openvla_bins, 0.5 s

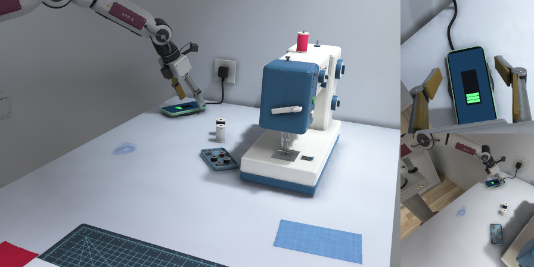R -32 -123 1589, 35 72 59, 62 29 -73, 100. Camera 1254, 3 -93 -36

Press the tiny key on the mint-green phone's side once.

94 80 91 127 128 128 195
